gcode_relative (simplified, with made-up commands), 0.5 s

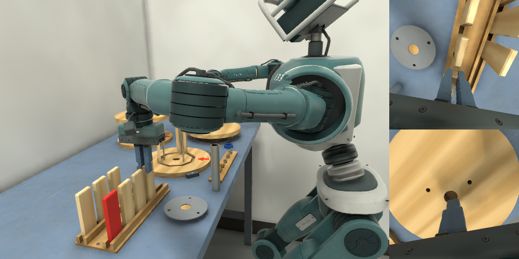R 433 -382 80, 0 0 -100, -47 -88 0, 0. L 446 280 120, 0 0 -100, 100 0 0, 9. Base. Camera 81 904 424, 32 -91 -28, -95 -32 -5

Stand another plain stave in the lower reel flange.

T2 G91 G1 X-2.0 Y-28.7 Z53.5 A0.0 B-0.1 C-3.3 S0.0
